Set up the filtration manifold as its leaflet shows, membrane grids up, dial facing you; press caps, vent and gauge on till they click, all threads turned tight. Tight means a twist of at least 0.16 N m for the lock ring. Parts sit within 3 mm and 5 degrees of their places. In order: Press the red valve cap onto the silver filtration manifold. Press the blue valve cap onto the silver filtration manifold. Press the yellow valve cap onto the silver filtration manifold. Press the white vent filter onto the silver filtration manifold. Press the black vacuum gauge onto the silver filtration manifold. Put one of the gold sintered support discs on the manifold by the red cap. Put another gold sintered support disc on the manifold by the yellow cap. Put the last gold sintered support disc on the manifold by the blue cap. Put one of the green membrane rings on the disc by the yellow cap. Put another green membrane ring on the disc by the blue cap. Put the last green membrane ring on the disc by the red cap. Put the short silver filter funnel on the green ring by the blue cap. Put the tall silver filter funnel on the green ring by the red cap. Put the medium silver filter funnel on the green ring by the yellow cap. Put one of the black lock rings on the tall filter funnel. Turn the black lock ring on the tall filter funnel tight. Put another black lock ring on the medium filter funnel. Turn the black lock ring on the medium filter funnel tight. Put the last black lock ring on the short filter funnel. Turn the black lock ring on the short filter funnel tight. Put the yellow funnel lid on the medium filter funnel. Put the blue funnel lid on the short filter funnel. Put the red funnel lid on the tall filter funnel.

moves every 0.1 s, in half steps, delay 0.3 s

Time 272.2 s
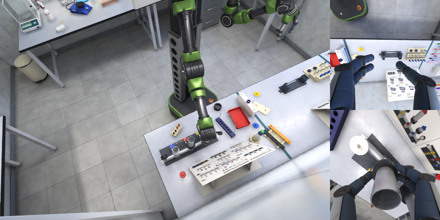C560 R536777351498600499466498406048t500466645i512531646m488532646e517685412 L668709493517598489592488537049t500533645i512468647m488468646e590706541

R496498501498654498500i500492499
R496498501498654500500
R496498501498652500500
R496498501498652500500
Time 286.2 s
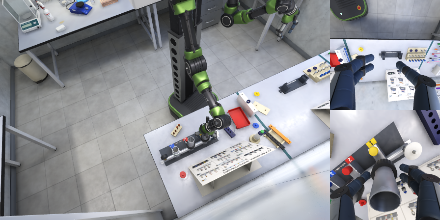C560 R536777351503600498600497503065t500458646i512540647m488540647e522694427 L667709493517598489592488537049t500533645i512468647m488468646e590706541

R500500502
hold
hold
R500478502t500496500i500505500m500504500
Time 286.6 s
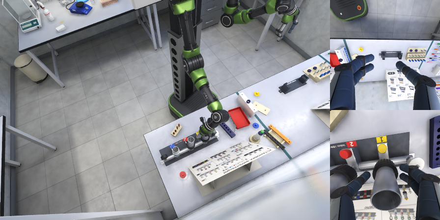C560 R535777351502600499593498538065t500458646i512540647m488540647e519698435 L667709493517598489592488537049t500533645i512468647m488468646e590706541

R499454504m500505500
R499422504t500496500
R499398504
R502388509
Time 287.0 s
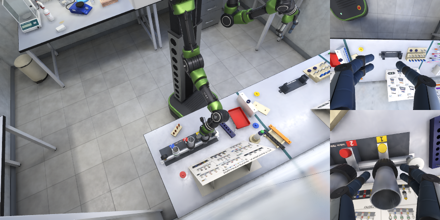C560 R535776351502600499592498538068t500457646i512542647m488542647e519698436 L667709493517598489592488537049t500533645i512468647m488468646e590706541

R506392518500496500500
R517420543500490500500
R530454570500484502500
R543496597502480502500
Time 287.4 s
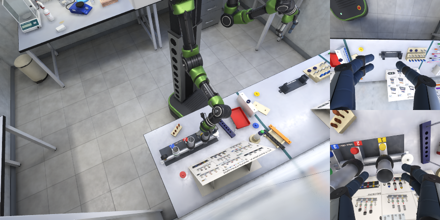C560 R536761351502600499592498538073t500454646i512545647m488545647e518700438 L667709493517598489592488537049t500533645i512468647m488468646e590706541

R550524613502478502500
R554546620502476500500
R554556622500476500500
R554562620500474500500
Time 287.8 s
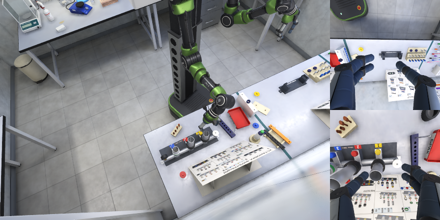C560 R540754361502600499589499545074t500454646i512545647m488545647e517702446 L667709493517598489592488537049t500533645i512468647m488468646e590706541

R552564620500476500500
R552566620502476500500
R552566620502476500500
R552566620502474500500
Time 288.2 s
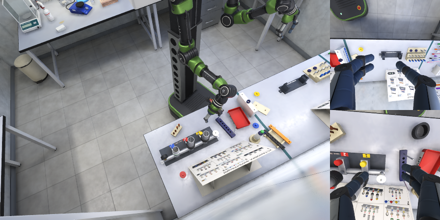C560 R549763380501600499582500557074t500454646i512545647m488545647e513705459 L668709493517598489592488537049t500533645i512468647m488468646e590706541

R552568620500474500500
R550568613500474500500
R545570604500476500500
R537568586502476500500
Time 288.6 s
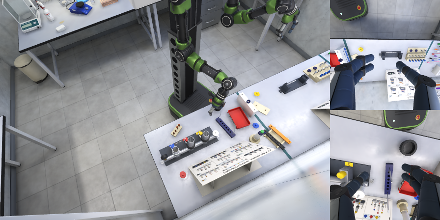C560 R558773398500600499574500567074t500454646i512545647m488545647e508706467 L668709493517598489592488537049t500533645i512468647m488468646e590706541

R527566565502476498500
R517556543502480498500
R509544524500484498500
R504526511
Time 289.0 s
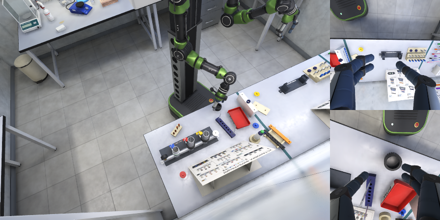C560 R565784413499600499564501576074t500454646i512545647m488545647e505706470 L668709493517598489592488537049t500533645i512468647m488468646e590706541

R501514506500494500500
R500504502
hold
hold
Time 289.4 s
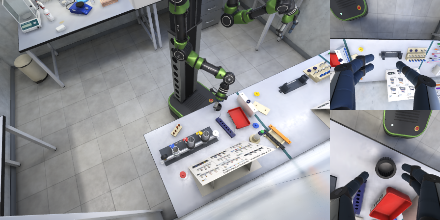C560 R567791418500600499558501581074t500454646i512545647m488545647e505706470 L668709493517598489592488537049t500533645i512468647m488468646e590706541

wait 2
R498500500
hold
R498500498
hold
R498498500
hold
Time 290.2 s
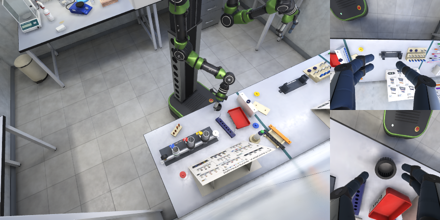C560 R567791417500600500557500582074t500454646i512545647m488545647e505706470 L668709493517598489592488537049t500533645i512468647m488468646e590706541

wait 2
R498514502t500505500i500495500m500495500
R498528502500500498500
R498534502t500505500i500495500m500495500
R498530502t500505500i500495500m500495500
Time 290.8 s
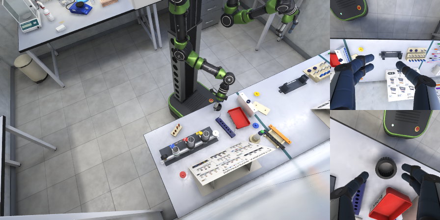C560 R567791417500600500557500582074t500454646i512545647m488545647e505706470 L668709493517598489592488537049t500533645i512468647m488468646e590706541

Rt500505500i500495500m500495500
Rt500505500i500495500m500495500
R500502502t500505500i500495500m500495500
Rt500505500i500495500m500495500
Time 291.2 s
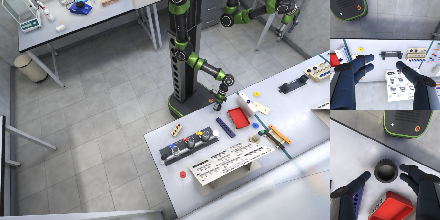C560 R566796417500600500557500582063t500459646i512540647m488540647e506706469 L668709493517598489592488537049t500533645i512468647m488468646e590706541

Rt500505500i500495500m500495500
Rt500501500i500495500m500499500
Rt500503499i500498499m500498499
Rt500508498i500495499m500494499
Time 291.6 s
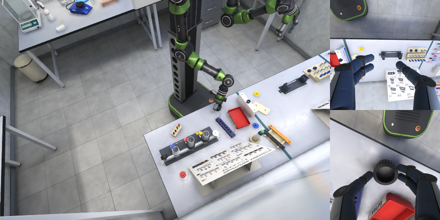C560 R566797417500600500557500582052t500465646i512534647m488535647e507706469 L668709493517598489592488537049t500533645i512468647m488468646e590706541

R498496500t500514497i500492498m500490498
R497480497t500514497i500490498m500489498
R489460494i500489498
R471438482m500488498
R452426467
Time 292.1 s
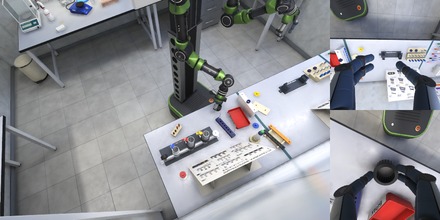C560 R567797417500600500557500582048t500467645i512532646m488534646e507706469 L668709493517598489592488537049t500533645i512468647m488468646e590706541

R429420450
R415422437
R408428431
R410436434
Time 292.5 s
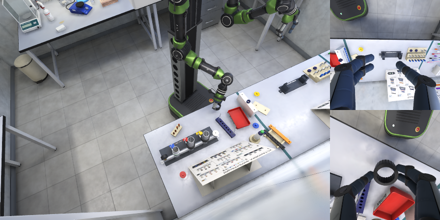C560 R562788414501600500557500582048t500468645i512532646m488533646e503706471 L668709493517598489592488537049t500533645i512468647m488468646e590706541

R418446442
R433454451
R448466464
R462476476
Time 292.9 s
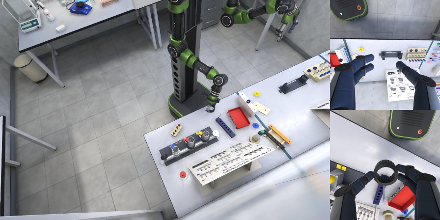C560 R549777404501600500557499582048t500468645i512532646m488533646e498705477 L667709493517598489592488537049t500533645i512468647m488468646e590706541

R477484485
hold
hold
hold
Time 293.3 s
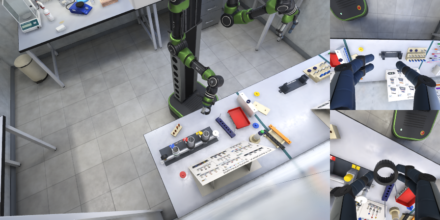C560 R541772398501600500557499582048t500468645i512532646m488533646e497705480 L668709493517598489592488537049t500533645i512468647m488468646e590706541

hold
B501500500
B508498500
B521494500
B535489500
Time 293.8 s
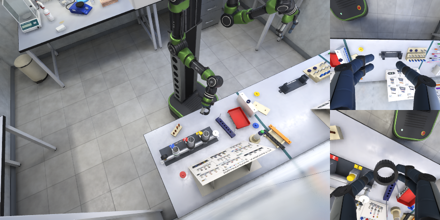C560 R540771397500600500557500582048t500468645i512532646m488533646e497705480 L668709493517598489592488537049t500533645i512468647m488468646e590706541

B544487499
B545487499
B538489499
B525492500
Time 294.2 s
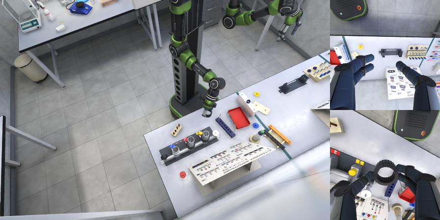C560 R544770390501600499557500582048t500468645i512532646m488533646e501705473 L671708486517598489592488537049t500533645i512468647m488468646e594706534

hold
hold
hold
hold
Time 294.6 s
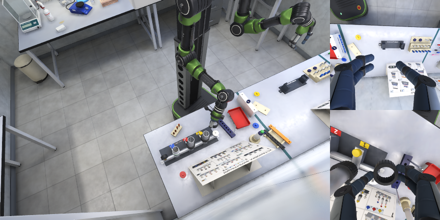C560 R551772373500600501557499582048t500468645i512532646m488533646e508705458 L679709468517598490592488537049t500533645i512468647m488468646e601706519

hold
hold
hold
hold
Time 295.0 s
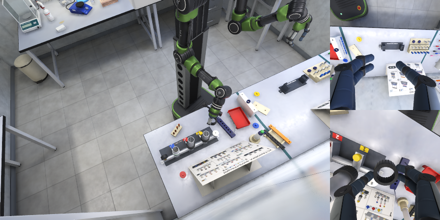C560 R549770377501600499557500582048t500468645i512532646m488533646e507705459 L677708474517598489592488537049t500533645i512468647m488468646e600706520

hold
hold
hold
hold
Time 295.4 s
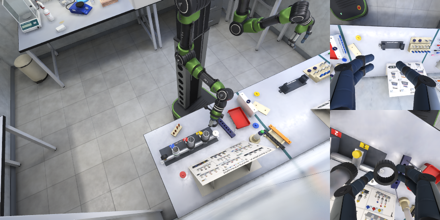C560 R551771375500600500557500582048t500468645i512532646m488533646e508705458 L678709470517598490592488537049t500533645i512468647m488468646e601706519

hold
R482492496
R462480496
R434464492
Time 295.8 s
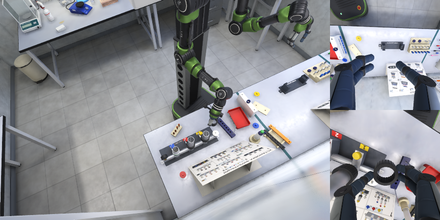C560 R550771376501600500557500582048t500468645i512532646m488533646e508705458 L678709472517598489592488537049t500533645i512468647m488468646e601706519

R413452486
R396444478
R388440468
R386438459
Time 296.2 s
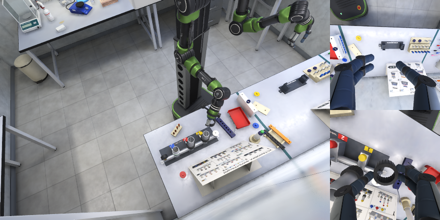C560 R544768374501600500557500582048t500468645i512532646m488533646e507705460 L678709471517598489592488537049t500533645i512468647m488468646e601706519

R386436449
R388438441
R389440435
R393444428 L497498503
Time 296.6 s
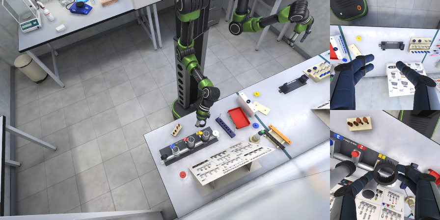C560 R528759369501600500557499582048t500468645i512532646m488533646e509704465 L678709471517598489592488537049t500533645i512468647m488468646e601706519

R397446419
R403452410
R408460403
R414476396
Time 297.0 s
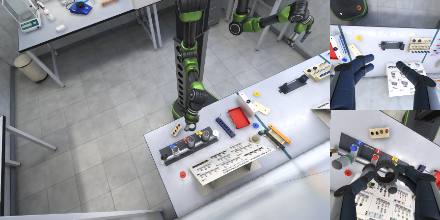C560 R511750359501600500557499582048t500468645i512532646m488533646e514705460 L678709471517598489592488537049t500533645i512468647m488468646e601706519

R421492391
R434520398500500500500
R447542411
R464560437
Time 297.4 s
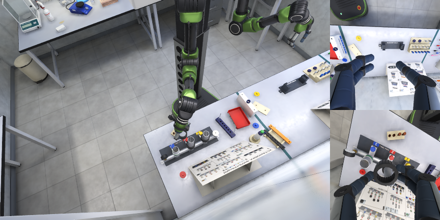C560 R497745344501600500557499582048t500468645i512532646m488533646e515706445 L678709471517598489592488537049t500533645i512468647m488468646e601706519

R480566461
R490558481
R495544493
R498526500
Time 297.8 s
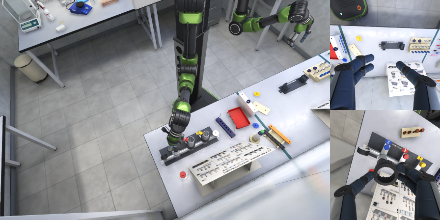C560 R489751330501600501557498582048t500467645i512532646m488533646e512704430 L678709471517598489592488537049t500533645i512468647m488468646e601706519

hold
R500504502
hold
hold
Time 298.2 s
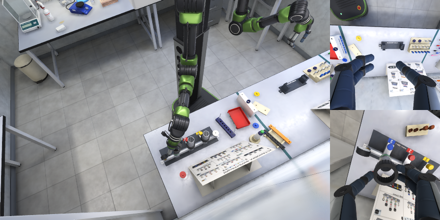C560 R488758328501600501557499582048t500468645i512532646m488533646e512704427 L678709471517598489592488537049t500533645i512468647m488468646e601706519

hold
hold
hold
hold
R501496504
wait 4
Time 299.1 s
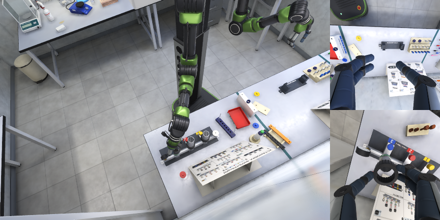C560 R488758328501600500557499582048t500468645i512532646m488533646e512704428 L678709471517598489592488537049t500533645i512468647m488468646e601706519

R497508505
R494522509
R494538509
R496548507
R499548506
R499542504
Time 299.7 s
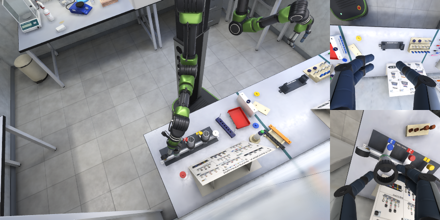C560 R488759328501600500557499582048t500468645i512532646m488533646e512704428 L678709471517598489592488537049t500533645i512468647m488468646e601706519

R500542502500500500500
R498544502
R498540502
R498532502
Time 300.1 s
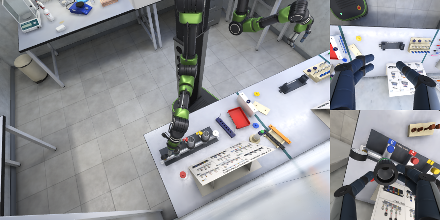C560 R488767329501600500557499582048t500468645i512532646m488533646e512704428 L678709471517598489592488537049t500533645i512468647m488468646e601706519

R500522502
R500514502
R500508502
hold
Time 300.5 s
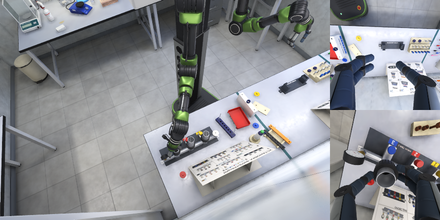C560 R487773329501600501557499582048t500468645i512532646m488533646e512703427 L678709471517598489592488537049t500533645i512468647m488468646e601706519

hold
hold
R502500502500524500500
R501500504500552500500
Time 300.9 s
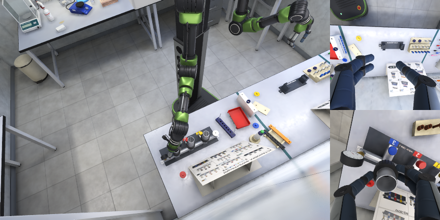C560 R487775329501600501557499582048t500467645i512531646m488533646e512703427 L678708471517598489592488537049t500533645i512468647m488468646e601706519

R503500505500588500500
R503500505500616500500
R503500503500636500500
R503500503500646502500
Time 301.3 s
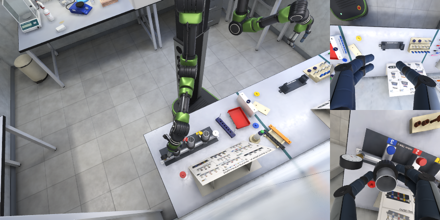C560 R487775329501600501568499573048t500467645i512531646m488533646e512703426 L678709471517598489592488537049t500533645i512468647m488468646e601706519

R504500501500650502500
R502500500502650502500
R502500500502650502500
R502500498502650500500
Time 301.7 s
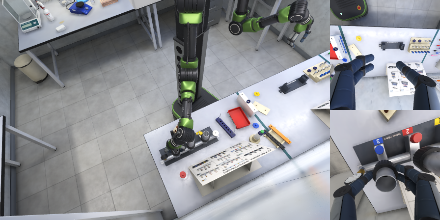C560 R488775329502600499599498513048t500466645i512530646m488532646e512701417 L678709471517598489592488537049t500533645i512468647m488468646e601706519

R502500498502650500500
R500498498502650500500
R500498498502650498500i500493498m500491498
R498498500502650498500
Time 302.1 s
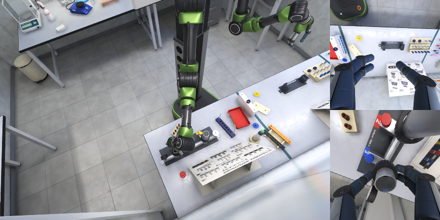C560 R488776329501600498579498438048t500466645i512530646m488532646e511694403 L678709472517598489592488537049t500533645i512468647m488468646e601706519

R498498500502650498500
R498498500502650498500
R498498500502650498500
R498498500500650498500
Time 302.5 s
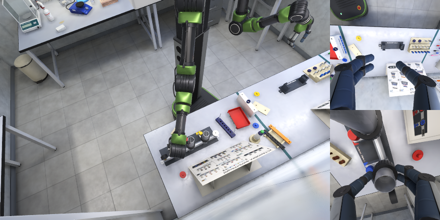C560 R488776329500600498511498401048t500466645i512530646m488532646e506686392 L678709471517598489592488537049t500533645i512468647m488468646e601706519

R496498501500650498500
R496498501500652498500
R496500501498652498500
R497500503498652498500
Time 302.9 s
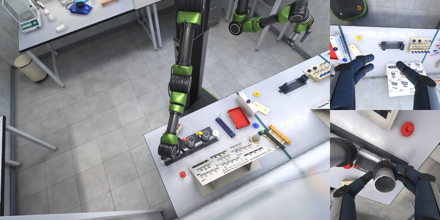C560 R488776328498600499438498422048t500466645i512530646m488532646e500685391 L678709471517598489592488537049t500533645i512468647m488468646e601706519

R497498503498650498500
R497498503498650498500
R497498505498650498500
R497498505498650500500
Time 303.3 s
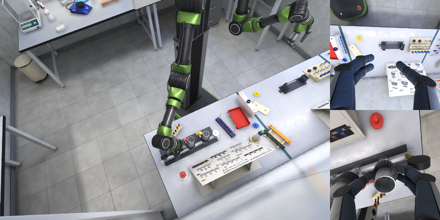C560 R488776328498600500401498490048t500466645i512530646m488532646e499692402 L678709471517598489592488537049t500533645i512468647m488468646e601706519

R499498506498650500500
R499498506498650500500
R499498506496646499500
R501498506496638501500
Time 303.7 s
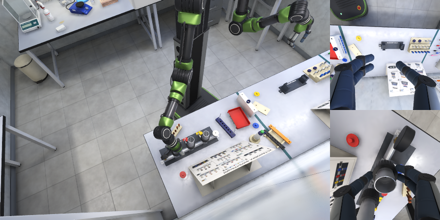C560 R487776328499600502423498564048t500466645i512530646m488532646e503699416 L678709471517598489592488537049t500533645i512468647m488468646e601706519

R501498504496606501500
R502498502496566501500
hold
hold
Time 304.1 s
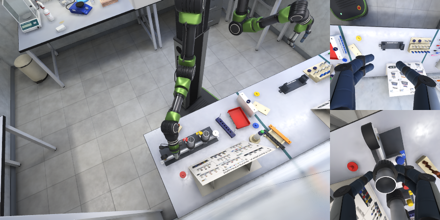C560 R487776329500600502488498599048t500466645i512530646m488532646e508703426 L678709471517598489592488537049t500533645i512468647m488468646e601706519

hold
hold
Rt500512498i500492499
R501498504t500505499i500496499m500495499
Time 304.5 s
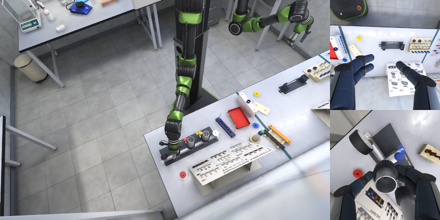C560 R487776329501600501508499600048t500467645i512531646m488533646e510704428 L678708471517598489592488537049t500533645i512468647m488468646e601706519

Rt500499500i500501500m500501500
R501498504500494500500t500498500i500502500m500502500
R502498502500474500500t500497500i500503500m500503500
R500498502500450500500t500497500i500504500m500504500
R500500502500416500500t500496500i500505500m500504500
R500498500500388500500
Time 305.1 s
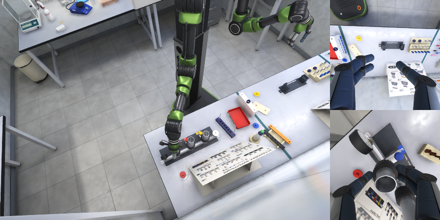C560 R487776329500600501507499600052t500464645i512533646m488534646e510704428 L678709471517598489592488537049t500533645i512468647m488468646e601706519

R500498498500366498500
R501496496498356498500i500502501
R501496496498350498500m500501501
R503496497497348497500
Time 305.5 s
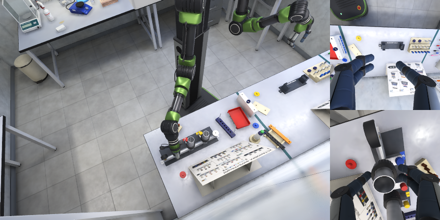C560 R487776329499600502464498593060t500461645i512537646m488538646e508703426 L678709471517598489592488537049t500533645i512468647m488468646e601706519

R502496498498348498500
R504496501498348498500
R504496501500350498500
R503496503500350498500
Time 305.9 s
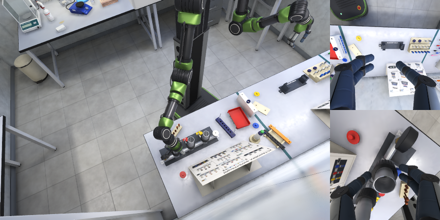C560 R487776328498600501408498540062t500460645i512539647m488539647e503699415 L678709471517598489592488537049t500533645i512468647m488468646e601706519

R503494503502350498500
R505494505502348498500
R505494505502348498500
R505496507502350498500
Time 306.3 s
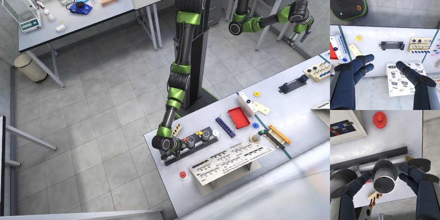C560 R488776328498600499408498462062t500460645i512539647m488539647e499691401 L678708471517598489592488537049t500533645i512468647m488468646e601706519

R503496507502350498500
R501496506502350500500
R500496508502348500500
R500498508500348500500
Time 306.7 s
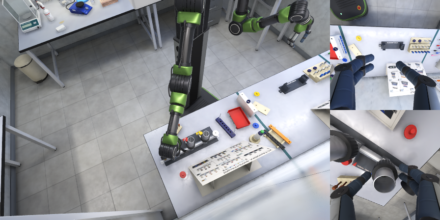C560 R488776328499600498464498407062t500460645i512539647m488539647e500684390 L678709471517598489592488537049t500533645i512468647m488468646e601706519

R498496508500348500500
R498496508500350502500
R499496506500350502500
R497496505501354504500
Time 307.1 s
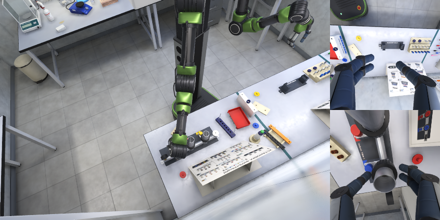C560 R488776329501600498542498409062t500460645i512539647m488539647e506687392 L678709471517598489592488537049t500533645i512468647m488468646e601706519

R497496505501390504500
R497496505501432504500
hold
hold
